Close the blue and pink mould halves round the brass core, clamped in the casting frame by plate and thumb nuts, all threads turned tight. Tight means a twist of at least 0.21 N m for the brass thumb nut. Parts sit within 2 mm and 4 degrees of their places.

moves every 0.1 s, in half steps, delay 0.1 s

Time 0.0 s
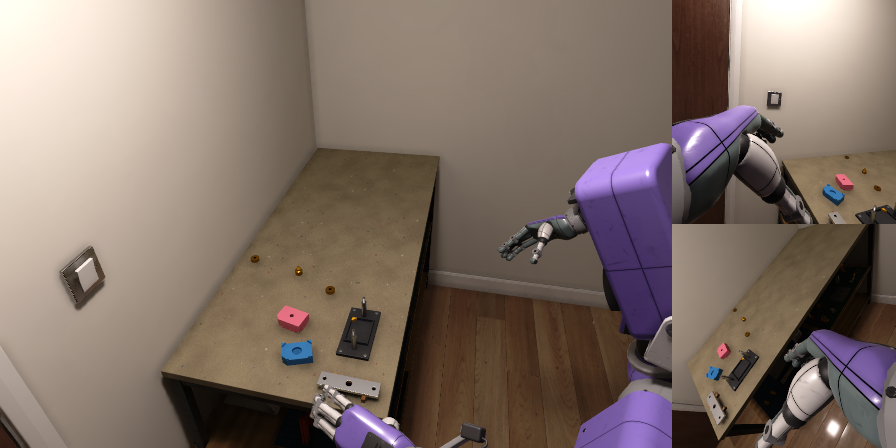C534 R603678470428551453473542587096t515488623i521606624m504606625r487607622e691701457 L502660357489563577588542478096t515512623i521394624m504394625r487393622e544711295

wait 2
Li501500500r500511501
Li502500500m501500500r500542494
Li502500500m502500500r502563467
Lr503550448
Lr502522457
Lr501502478
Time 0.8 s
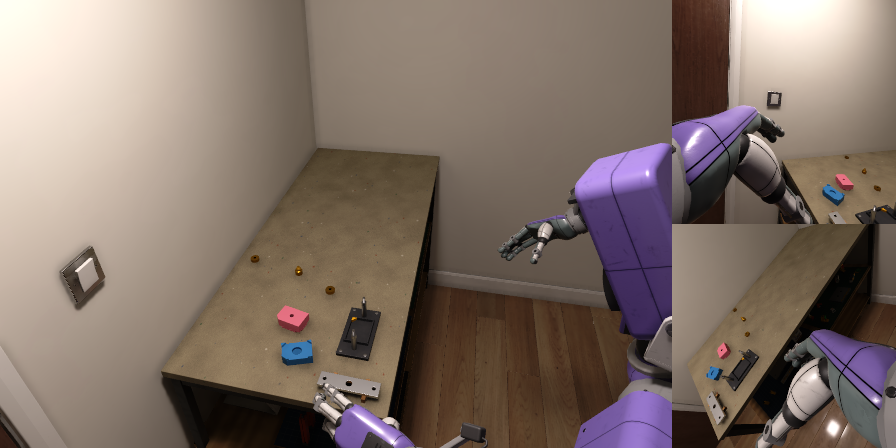C534 R603678470428551453473542587096t515488623i521606624m504606625r487607622e691701457 L502660357489563577588542478096t515512623i523394624m506394625r490460574e544711295

Lr500500492
Lr500500496
hold
B501498501
B501496502
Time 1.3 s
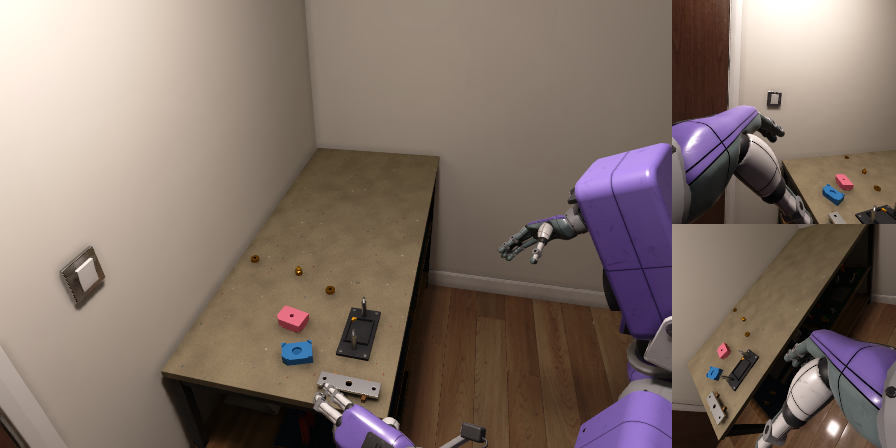C534 R603678470428551453473542587096t515488623i521606624m504606625r487607622e691701457 L502660357489563577588542478096t515512623i523394624m506394625r490460566e544711295

B502494504
B502493505
B503491506
B503489507
B504487508
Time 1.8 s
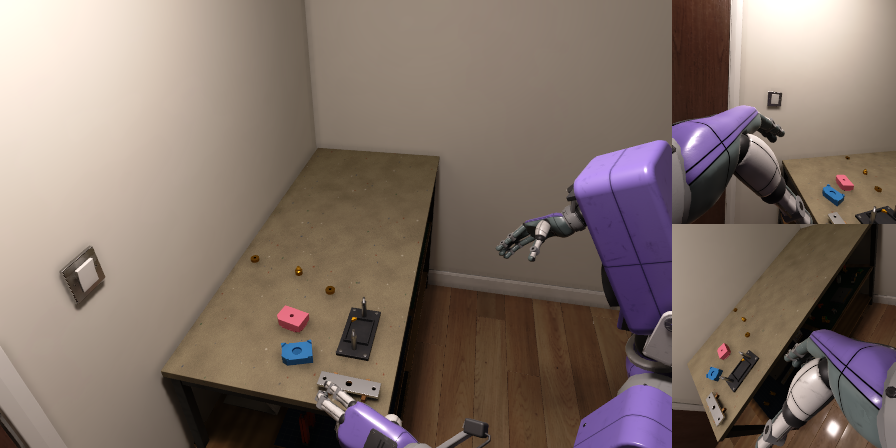C534 R602678473429551451471542586096t515488623i521606624m504606625r487607622e691701462 L503660358488563577588542479096t515512623i523394624m506394625r490460566e547711298

B505485509
B505484510
B505483511
B506481512
B507479513
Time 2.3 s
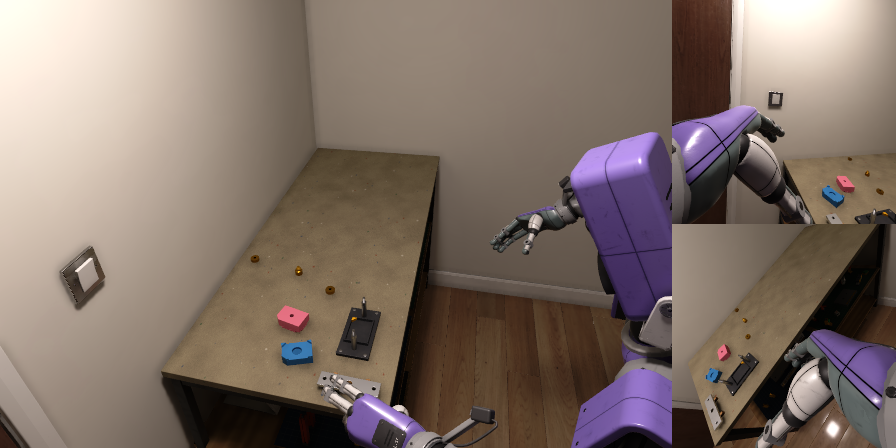C534 R600678480431551449468542585096t515488623i521606624m504606625r487607622e689701473 L506660362485563576589542483096t515512623i523394624m506394625r490460566e552711303

B507477514
B508476515
B508475516
B508474517
B509472517
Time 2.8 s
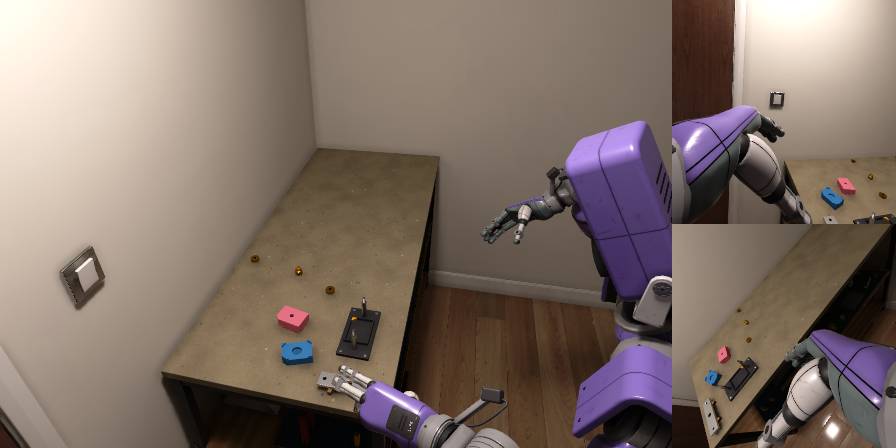C534 R597678491434551445463542583096t515488623i521606624m504606625r487607622e686701490 L509660367481563575590542488096t515512623i523394624m506394625r490460566e559711312

B510470518
B510469519
B510468521
B511467521
B511466522
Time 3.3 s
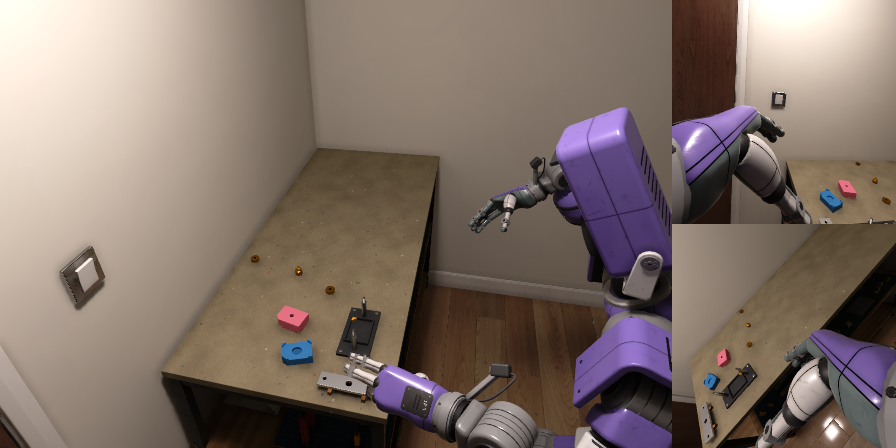C534 R592678506439551440456542580096t515488623i521606624m504606625r487607622e681701510 L514660375475563574591542495096t515512623i523394624m506394625r490460566e568711323

B512465522
B512464522
B512463523
B512463524
B512463524
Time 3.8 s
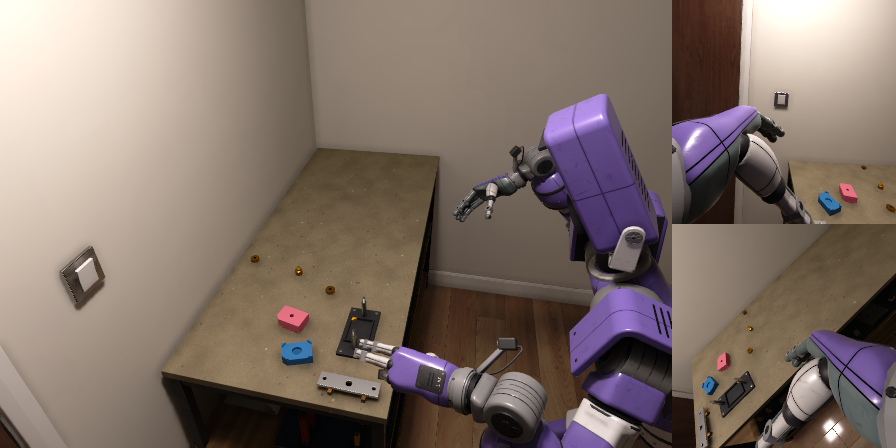C534 R585678520444551435450542576096t515488623i521606624m504606625r487607622e673701533 L518660384469563571591542502096t515512623i523394624m506394625r490460566e576711337

B513461525
B513461524
B513460525
B513460525
B513459526
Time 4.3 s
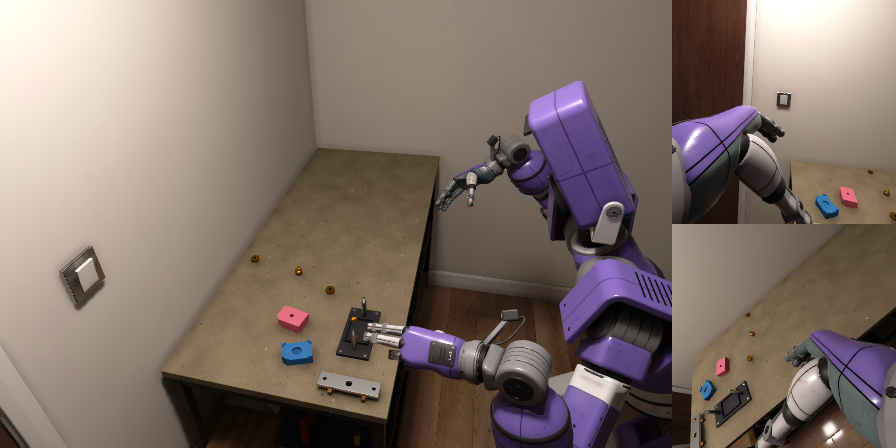C534 R576678536450551430443542571096t515488623i521606624m504606625r487607622e662701557 L522660394462563568590542511096t515512623i523394624m506394625r490460566e584711353

B513460525
B513461525
B514460526
B514459526
B513459525
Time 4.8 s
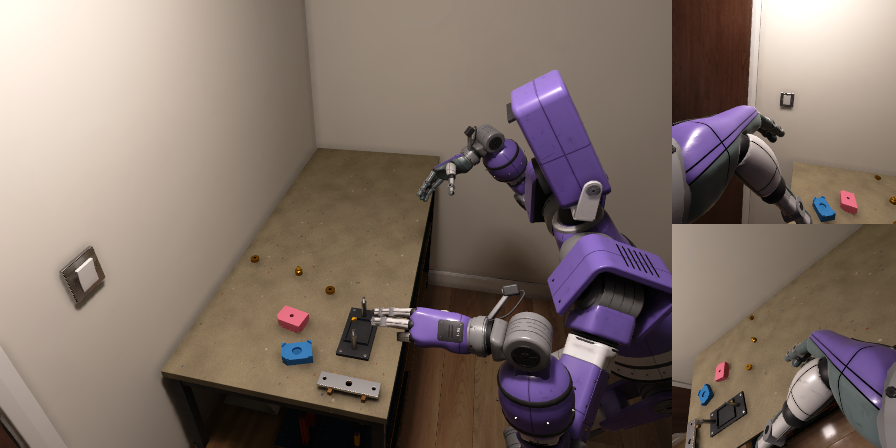C534 R564678552458551425436542564096t515488623i521606624m504606625r487607622e648701581 L526660405455563564588542521096t515512623i523394624m506394625r490460566e591711370

B513460525
B513460525
B513461525
B513462524
B512463524
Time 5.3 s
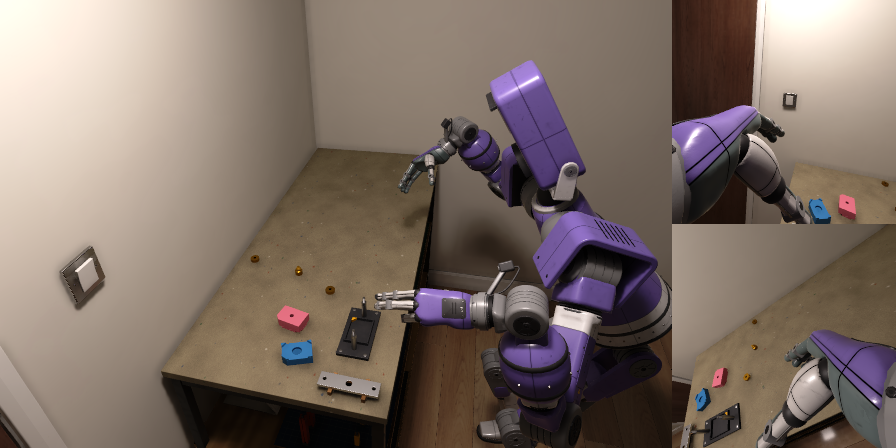C534 R551678567465551421430542558096t515488623i521606624m504606625r487607622e633701603 L527660417449563559586542529096t515512623i523394624m506394625r490460566e596711387

B512463523
B512463523
B512464523
B512464523
B511466521
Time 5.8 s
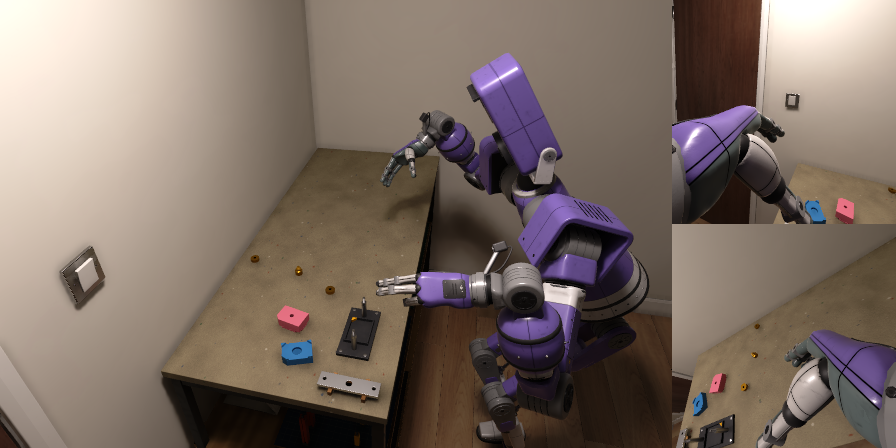C534 R539678578472551419425542552096t515488623i521606624m504606625r487607622e617701622 L528660426444563554583542536096t515512623i523394624m506394625r490460566e599711404

B510467520
B510468520
B510469520
B510471519
B510471518
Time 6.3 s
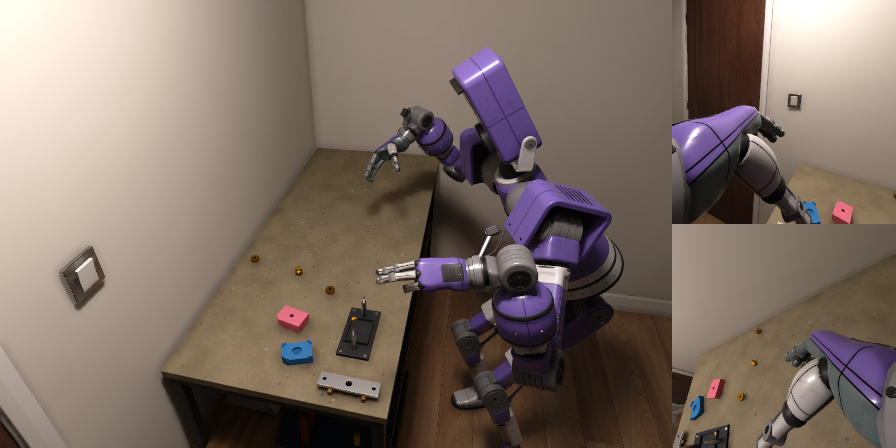C534 R529678586478551417422542546096t515488623i521606624m504606625r487607622e602701636 L528660435441563550580542542096t515512623i523394624m506394625r490460566e601711418

B509472517
B508473517
B507476515
B507478514
B507479513
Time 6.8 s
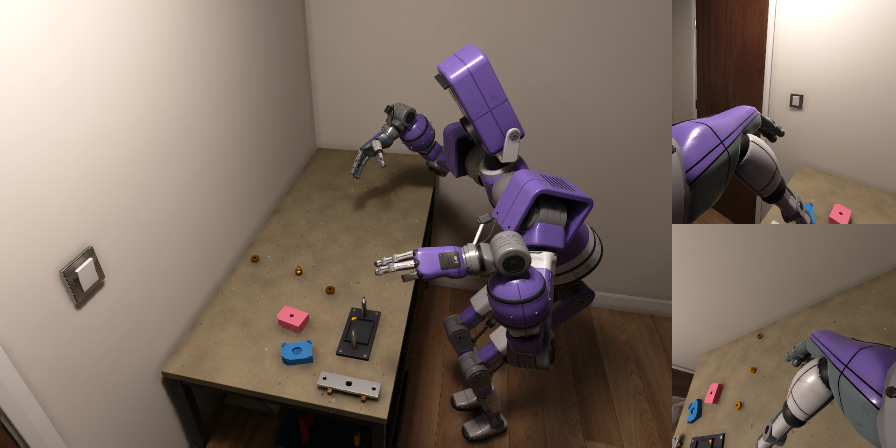C534 R519678594483551416419542541096t515488623i521606624m504606625r487607622e589701648 L528660442438563547578542547096t515512623i523394624m506394625r490460566e601711429

B507480513
B506482512
B505483510
B504485509
B504487508
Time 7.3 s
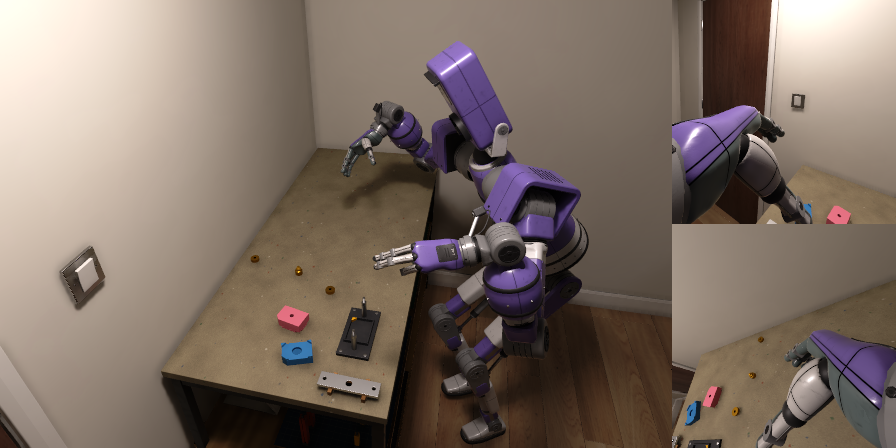C534 R511678598487551415417542538096t515488623i521606624m504606625r487607622e580701655 L527660447436563544576542550096t515512623i523394624m506394625r490460566e601711437

B504489507
B503491506
B502492505
B502494504
B501496502
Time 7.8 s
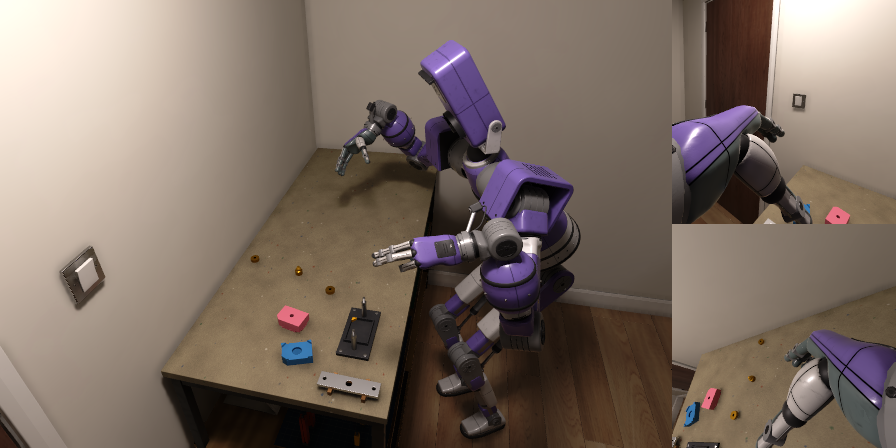C534 R507678600489551415417542536096t515488623i521606624m504606625r487607622e575701659 L527660450435563542574542552096t515512623i523394624m506394625r490460566e601711441

B501498501
hold
hold
hold
hold
L489504504496492498500t500495501i500508501m500505500
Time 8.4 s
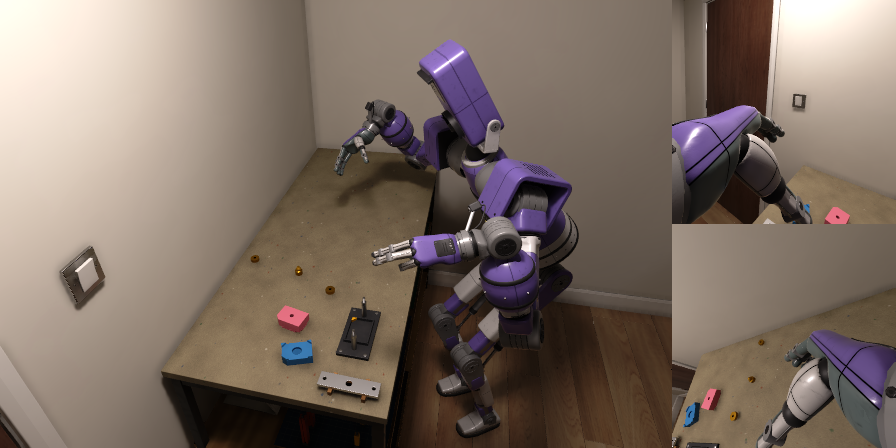C534 R507678600489551415416542536096t515488623i521606624m504606625r487607622e574701659 L527660450435563542574542552096t515512623i523394624m506394625r490460566e601711442

L475510505494482499500t500490501i500514501m500511500
L462516508490470497500t500489501i501514500m500512500
L450522511487462496500t500489500i501504500m500512500
L440524513483456494500t500495500i500503500m500505500
L437528514483454494500t500499500m501500500e445478499
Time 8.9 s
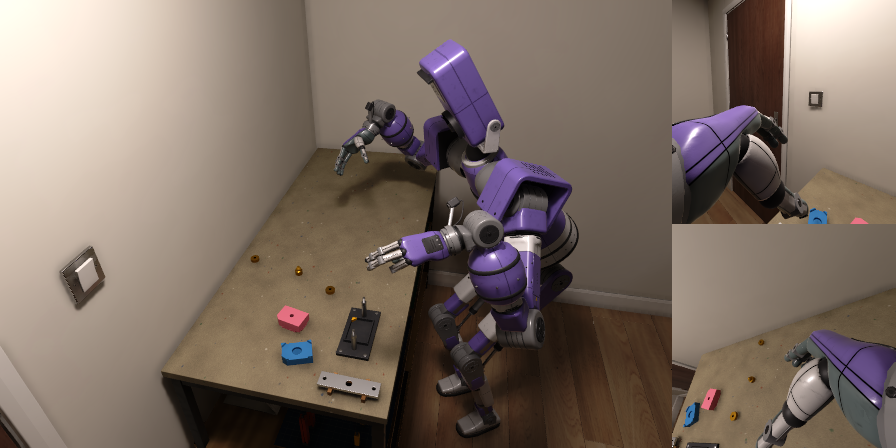C534 R507678600489551415417542536096t515488623i521606624m504606625r487607622e574701659 L515665451429569515558546567074t515498624i524409625m506409625r490460566e597708440

L433534514486450493500t500492501i500506500m500503500r500500499e421486514
L428544515489450490500t500497500i500501500m500502500r501500500
L426558514496452485500t500492500i500503500m500504500r500500499
L424572514505452480500t500502500i500498500m501500500r500500501
L424584514513456478500m500499500
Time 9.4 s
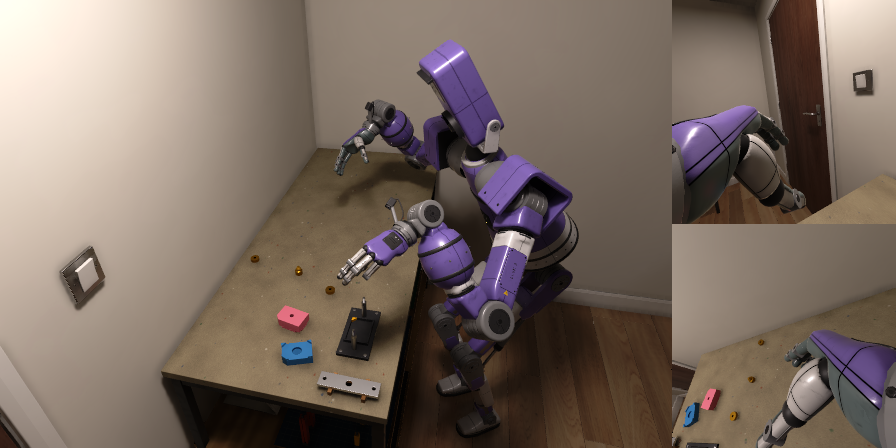C534 R507678600489551415417542536096t515488623i521606624m504606625r487607622e574701659 L498677453437576482532546583065t515492625i524413625m506412625r490460566e573706450

L428592514521462477500t500504500m500499500
L435596510528468476500e446502565
L437600506530470475500e449496562
L437602505532468476500e448490564
L439602505532470476500r500500499e448482564
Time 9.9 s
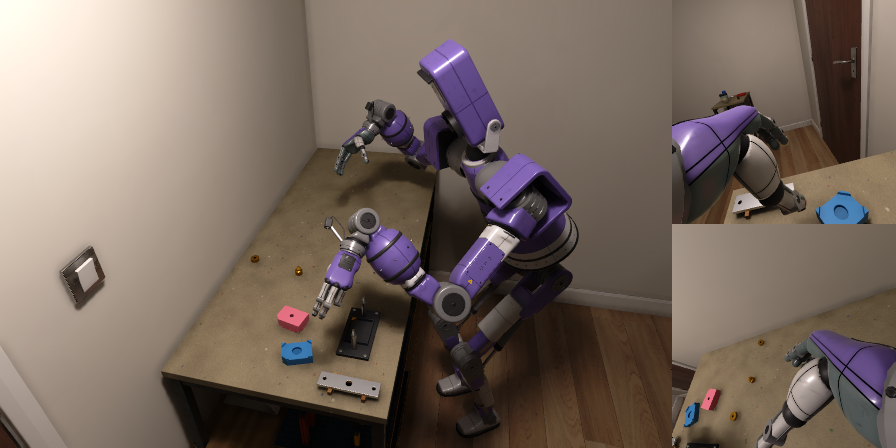C534 R507678600489551415417542536096t515488623i521606624m504606625r487607622e574701659 L480703456463592484509521597070t515496625i524411625m506411625r490460567e557706468

L444598505529474478500e452474556
L452590503524478483500
L468576502515488492500
L484556501505496498500
L494534499
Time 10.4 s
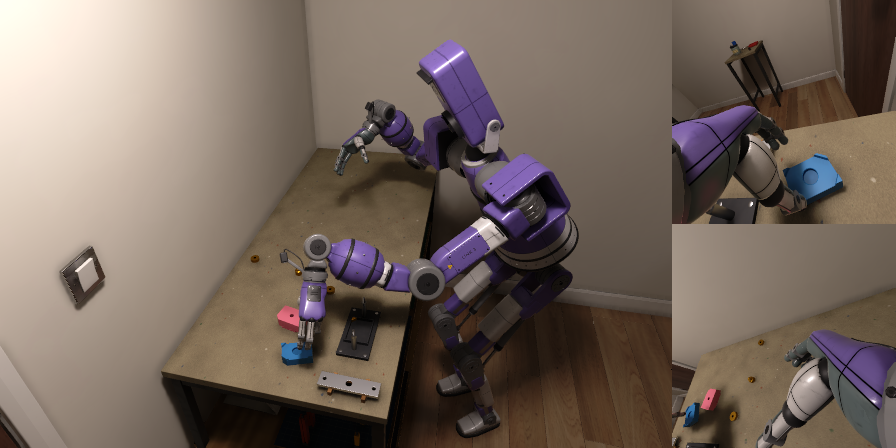C534 R506678600489551415417542536096t515488623i521606624m504606625r487607622e574701659 L469726457480598497491501600070t515496625i524411625m506411625r490460566e549701479

hold
hold
hold
L497512496
L492524494
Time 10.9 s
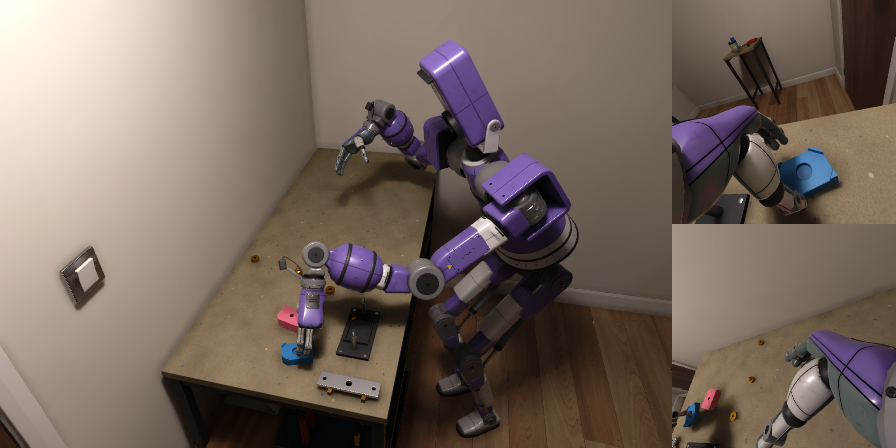C534 R507678600489551415416542536096t515488623i521606624m504606625r487607622e574701659 L468730457479598497491501600070t515496625i524411625m506411625r490460566e549702479

L488532496
L486534497
L486534497
L489528499
L493516501
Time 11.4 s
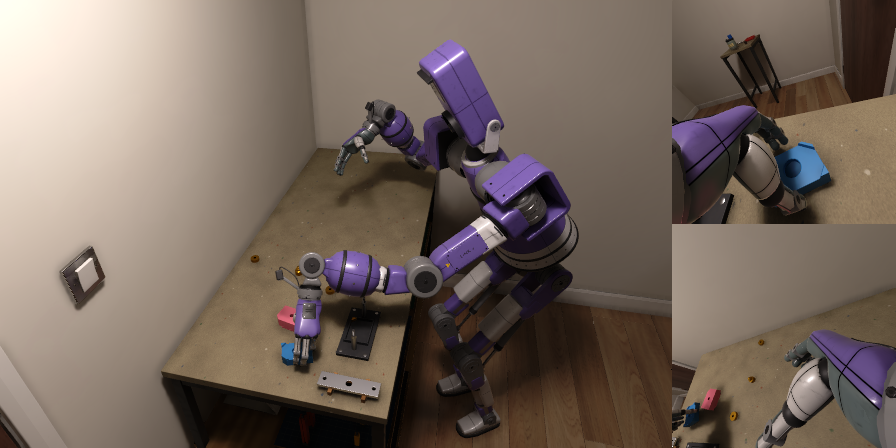C534 R507678600489551415417542536096t515488623i521606624m504606625r487607622e574701659 L464739456480598498491500600070t515496625i524411625m506411625r490460566e547701481

hold
L500500500
hold
Lt500499500i500503500m500503500
Lt500496500i500505500m500505500
L503500499i500505500m500505500
